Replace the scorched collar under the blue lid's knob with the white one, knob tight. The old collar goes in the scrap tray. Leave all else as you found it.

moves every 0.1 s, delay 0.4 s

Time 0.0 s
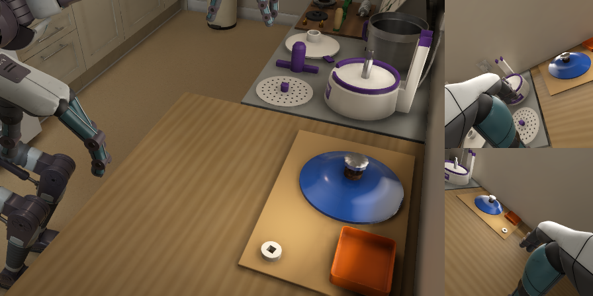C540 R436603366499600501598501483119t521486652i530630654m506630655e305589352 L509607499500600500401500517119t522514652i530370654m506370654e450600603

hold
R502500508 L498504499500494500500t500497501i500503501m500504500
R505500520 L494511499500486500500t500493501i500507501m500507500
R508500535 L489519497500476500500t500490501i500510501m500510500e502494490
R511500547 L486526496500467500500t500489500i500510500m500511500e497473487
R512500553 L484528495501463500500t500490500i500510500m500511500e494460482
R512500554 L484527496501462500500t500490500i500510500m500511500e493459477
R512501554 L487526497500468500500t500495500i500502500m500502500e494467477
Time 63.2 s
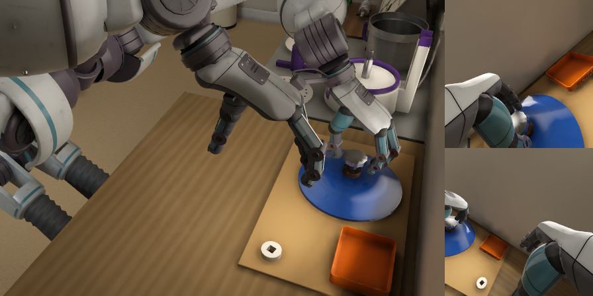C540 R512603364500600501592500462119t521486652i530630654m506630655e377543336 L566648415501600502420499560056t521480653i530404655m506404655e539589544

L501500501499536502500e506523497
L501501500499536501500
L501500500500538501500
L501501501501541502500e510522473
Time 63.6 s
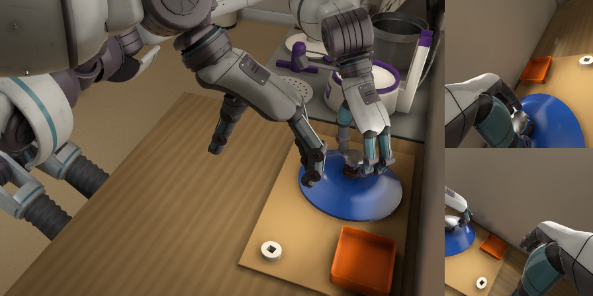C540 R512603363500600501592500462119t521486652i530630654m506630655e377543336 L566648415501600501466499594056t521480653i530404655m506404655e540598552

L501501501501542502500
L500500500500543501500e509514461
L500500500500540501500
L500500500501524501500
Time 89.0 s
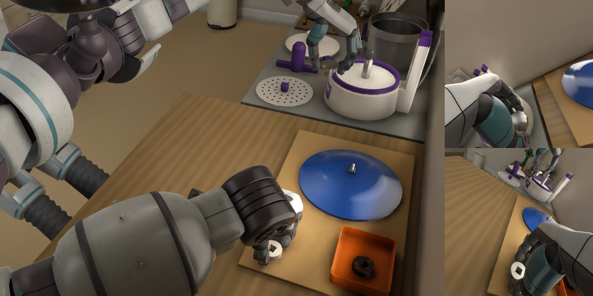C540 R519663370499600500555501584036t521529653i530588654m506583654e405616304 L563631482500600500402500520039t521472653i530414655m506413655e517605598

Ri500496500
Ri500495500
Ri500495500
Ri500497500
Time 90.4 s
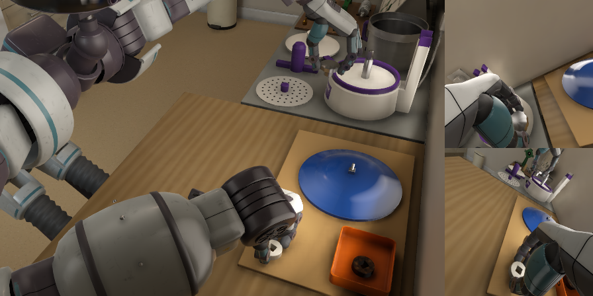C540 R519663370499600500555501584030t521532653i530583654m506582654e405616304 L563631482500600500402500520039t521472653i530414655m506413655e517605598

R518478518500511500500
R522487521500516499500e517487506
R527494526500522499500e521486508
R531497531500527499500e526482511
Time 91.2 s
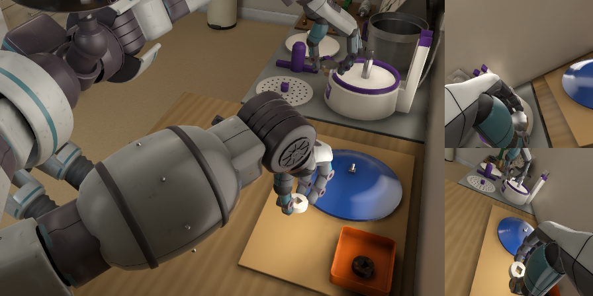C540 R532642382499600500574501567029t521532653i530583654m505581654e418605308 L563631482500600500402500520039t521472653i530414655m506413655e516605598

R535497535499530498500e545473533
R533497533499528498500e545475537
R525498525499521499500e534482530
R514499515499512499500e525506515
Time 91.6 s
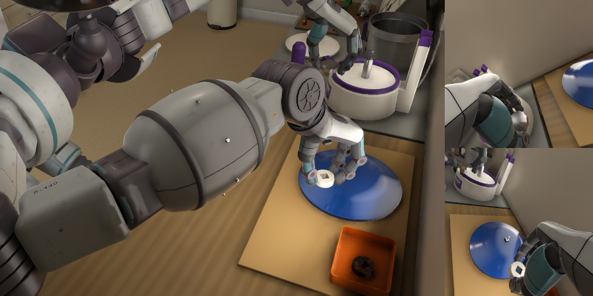C540 R547641397498600501596502529029t521532653i530583654m505581654e434594316 L563631482500600500402500520039t521472653i530414655m506413655e516604598

R507500506500507499500e521533502
Re513533497
hold
hold
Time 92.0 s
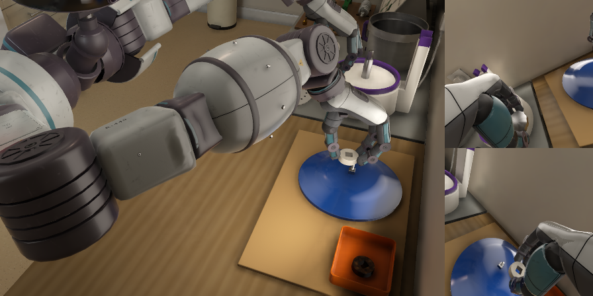C540 R561640410498600501600502491029t521532653i530583654m505581654e452584330 L564631482500600500402500520039t521472653i530414655m506413655e517605598

hold
hold
hold
R500500499 L500500499
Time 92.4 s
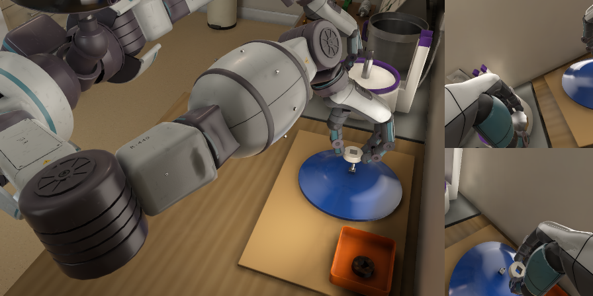C540 R563640411499600501599501485029t521532653i530583654m505581654e458594330 L563631482500600500402500520039t521472653i530414655m506413655e517605598

R499500497 L499500497 B500502500
R498500496 L498500495 B500505500
R497500494 L497500494 B500508500
R497500493 L497500493 B500509500
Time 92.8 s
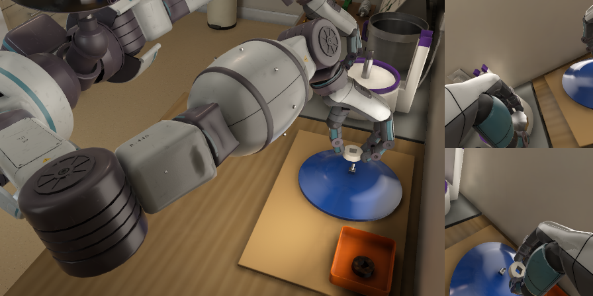C540 R563640411499600501599501485029t521532653i530583654m505581654e458594330 L563631482500600500402500520039t521472653i530414655m506413655e516605598

R497500490 L497500491 B500511500
R496500488 L496500489 B500512500
R495500487 L495500488e506493490 B500514500
R494500487e490503492 L494500487 B500515500
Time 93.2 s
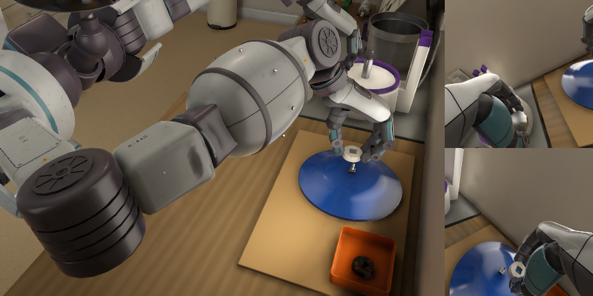C540 R563640411499600501599501485029t521532653i530583654m505581654e457594331 L563631482500600500402500520039t521472653i530414655m506413655e518604598

R494500487e490504492 L494499486 B500515500
R495500487e489505491 L495500486 B500515500
R495500485 L495500486 B500516500
R495500486 L494499486 B500515500
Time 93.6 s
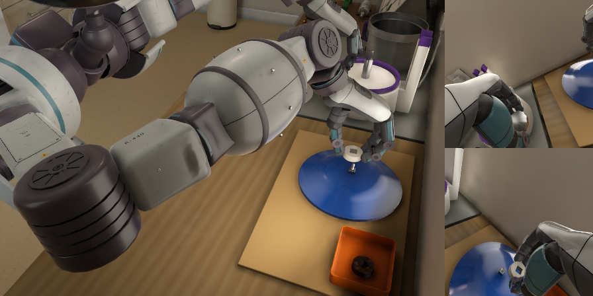C540 R563640411499600501599501485029t521532653i530583654m505581654e455594333 L563631482500600500402500520039t521472653i530414655m506413655e523603600

R495499488 L495499488 B500514500
R494499488 L495500488 B500514500
R495500488 L495500488 B500513500
R497500490 L496500490 B500511500
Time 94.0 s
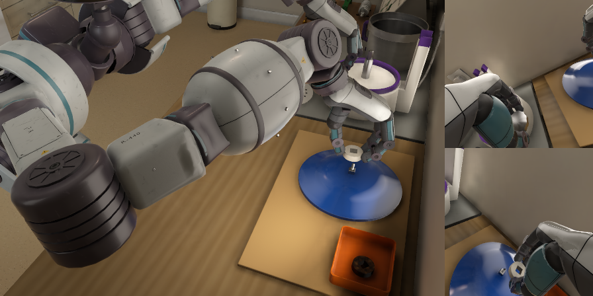C540 R563640411499600501599501485029t521532653i530583654m505581654e453596336 L564631482500600500402500520039t521472653i530414655m506413655e529601601

R497500492 L497500492e503494492 B500508500
R497500494e497505497 L498499494 B500506500
R498500495e497504497 L498499495 B500505500
Re499502499
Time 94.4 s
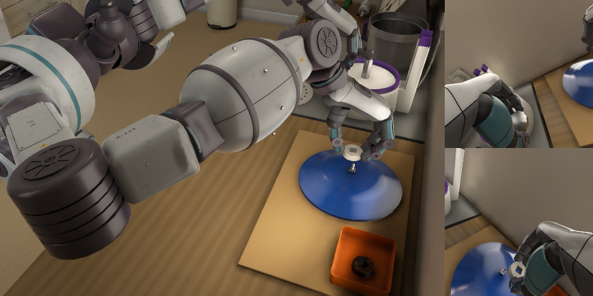C540 R563640412499600501599501485029t521532653i530583654m505581654e451596338 L564631483500600500402500520039t521472653i530414655m506413655e534599602

R500500500
hold
hold
hold
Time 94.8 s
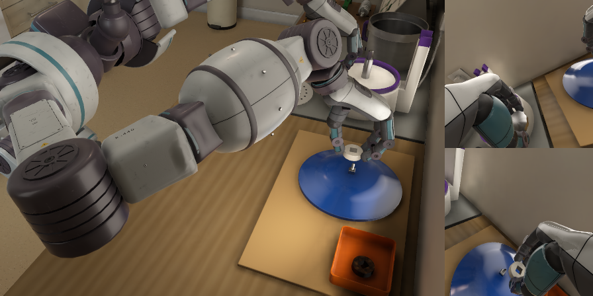C540 R563640412499600501599501485029t521532653i530583654m505581654e450597340 L564631483500600500402500520039t521472653i530414655m506413655e536598602

hold
hold
R504500504500502500500
R508501508499504499500
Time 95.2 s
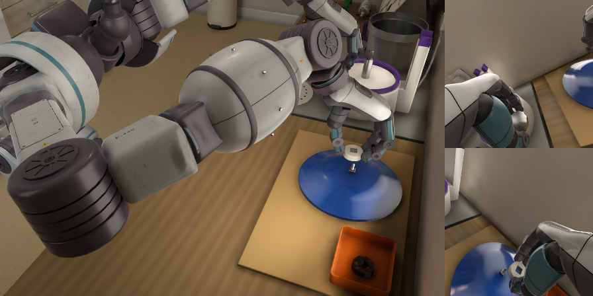C540 R563640412499600501599501485029t521532653i530583654m505581654e450597340 L564631483500600500402500520039t521472653i530414655m506413655e536598602

R509501509499505499500
R507500508500504500500
R504500504500502500500
Lt503473493i498516496m501511496
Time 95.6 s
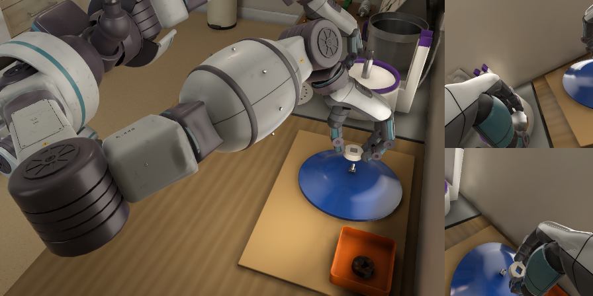C540 R564640413499600501599501484029t521532653i530583654m505581654e451597340 L564631483500600500402500520039t521472653i530414655m506413655e536598602

hold
hold
R499506500500495500500
R499513500500490500500
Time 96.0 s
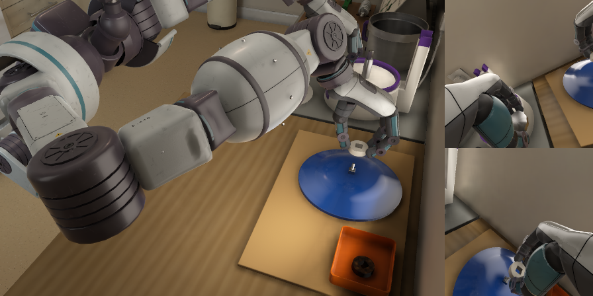C540 R567640416500600500598500478029t521532653i530583654m505581654e455595343 L564631483500600500402500520039t521472653i530414655m506413655e536598602

R499517499500489500500e496514494
R499517499500492500500e498515495
R500518500500496500500
R500517500
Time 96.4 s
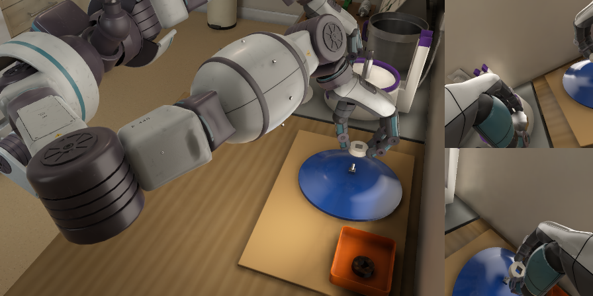C540 R567641416500600500598500481029t521532653i530583654m505581654e455596343 L564631483500600500402500520039t522473653i529414655m506413654e536598602

R499515500
R500510500501500500500 Lt501473493
R500508500
R500507500
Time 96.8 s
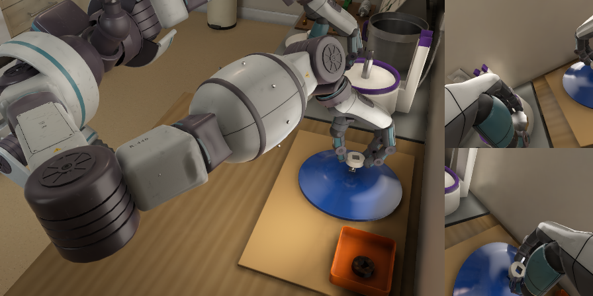C540 R566648415500600500600500493029t521532653i530583654m505581654e453601341 L564631483500600500402500520039t522473653i529414655m506413654e536597602

R500506500
hold
hold
R501505500500502500500
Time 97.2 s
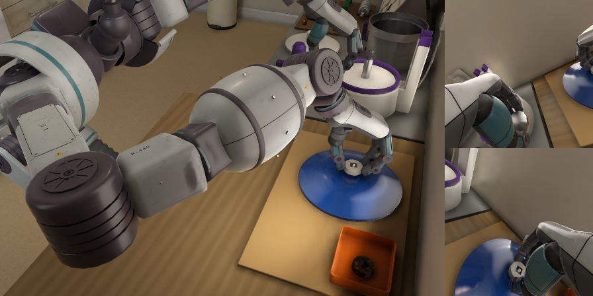C540 R566653416500600500600500493029t521532653i530583654m505581654e453603340 L564631483500600500402500520039t522473653i529414655m506413654e536598602

R501505500500505500500
R501505500500506500500
R501503500500506500500e504502502
R500499500500505500500
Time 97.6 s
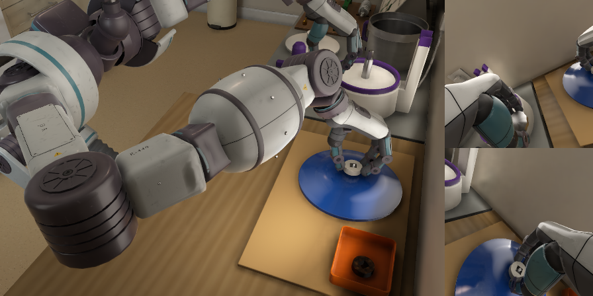C540 R566653416500600500600500493029t521532653i530583654m505581654e453603340 L564631483500600500402500520039t522473653i529414655m506413654e536598602

R501499500500505500500
R501500500500505500500
R500502500
R500501500499501500500
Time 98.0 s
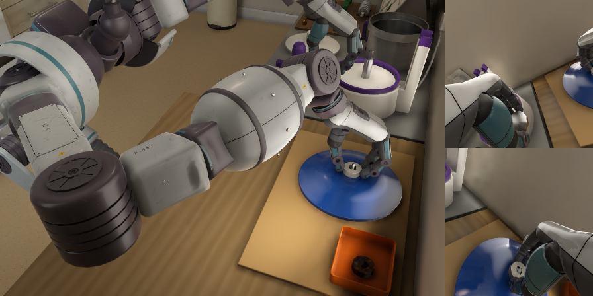C540 R566655416500600500599500485029t521532653i530583654m505581654e454603341 L564631483500600500402500520039t522473653i529414655m506413654e536598602

Lt500473493i500516496m501510497
hold
hold
R500501500t500507499i500495499m501498500
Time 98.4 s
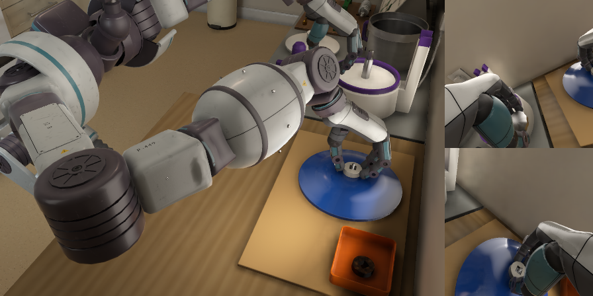C540 R566655416500600500598500479029t521532653i530583654m505581654e455603341 L564631483500600500402500520039t522473653i529414655m506413654e536598602

Rt500499500i500499500m500499500
Ri500501500m500501500
hold
Rt500499500i500501500m500501500
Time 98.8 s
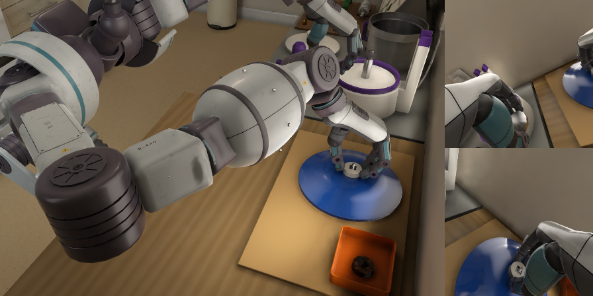C540 R566655416500600500598500479029t521532653i530583654m505581654e455602342 L564631483500600500402500520039t521472653i530414655m506413655e536598602

Ri500501500m500501500
Rt500495500i500505500m500506500
Rt500490500i500510500m500512500
Rt500490500i500508500m500509500
Rt501491500i500504500
hold
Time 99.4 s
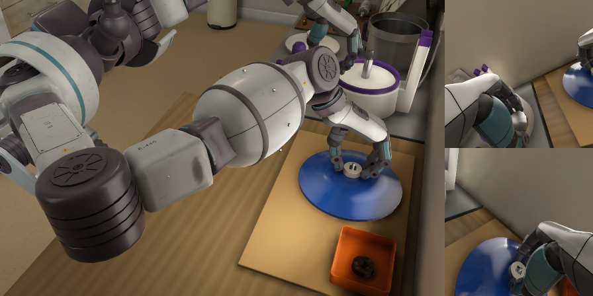C540 R566655416500600500598500479034t521530653i530585655m505583654e455602342 L564631483500600500402500520039t521472653i530414655m506413655e536598602

Rt500499500
Rt500503500
Rt500504500
R500495500
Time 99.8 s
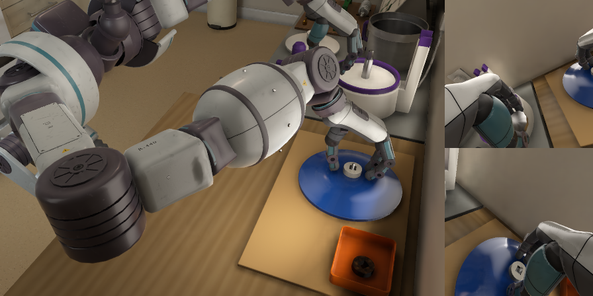C540 R566655416500600500598500479053t521519653i530594655m505593654e455602342 L564631483500600500402500520039t521472653i530414655m506413655e536598602

R500486500t500503500
R496480499t500501500
R489480497e491495496
R481485495500498500500 L500500493500498500500
R476490494500495500500 L501501481500496500500t502473493
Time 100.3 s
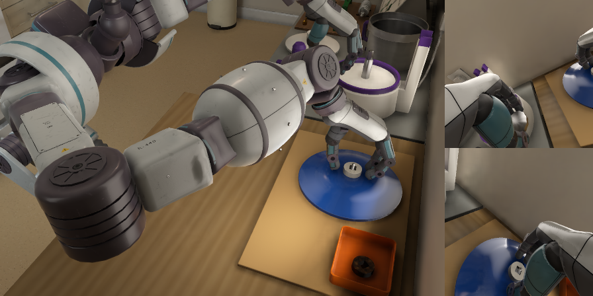C540 R566654416500600500598500479051t522521653i530594655m505593654e455602342 L564631483500600500402500520039t521472653i530414655m506413655e536598602

R468495492500491501500 L502502467500493500500
R458501489500487501500e459509479 L502503455500490500500e521484448
R451503487501484500500e450515476 L503503448500488500500e521482437
R447503486501483500500e445516478 L502503446501487499500e519484436
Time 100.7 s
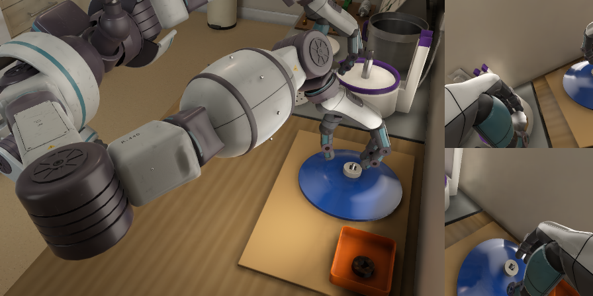C540 R561646415501600500598499481050t522523653i530594655m505593654e451600340 L564631481500600500402500518039t521472653i530414655m506413655e537598601

R447503486501483501500e444515481 L502504447501488499500e516489434
R450502488500483501500e446514485 L503503447500488499500e512491435
R458503490500485501500 L503504447500488500500e508492436
R467507492501488501500 L503505447500488500500e504493437
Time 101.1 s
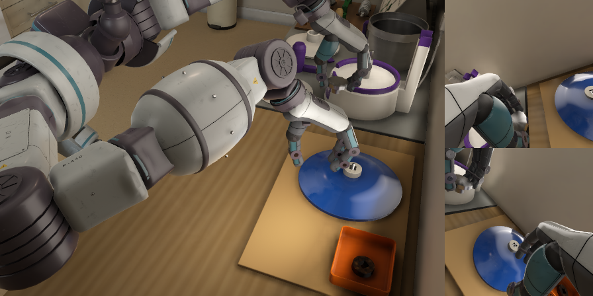C540 R542646410501600500600499501050t522523653i530594655m505593654e434602332 L565632461499600500400499503039t521472653i530414655m506413655e545592581

R478512494501492501500 L503504449500488499500
R488518497501496501500 L503503453500489499500e498497445
R496516499500498501500 L503505461499491499500e492486455
R499508500 L502508471499493499500e491485467
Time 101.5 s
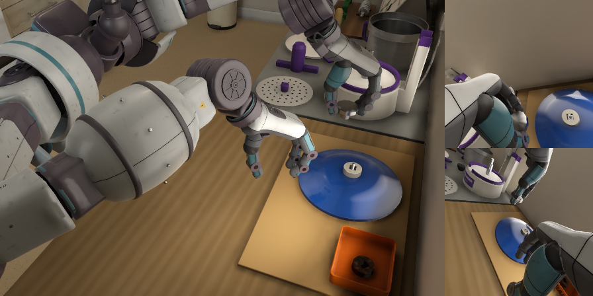C540 R522647406501600499597499524050t522523653i530594655m505593654e411608326 L566634438499600500401499484039t521472653i530414655m506413655e550588552

L501511481499495499500
L501515490t503473493
L501514497
L500507500500500500500
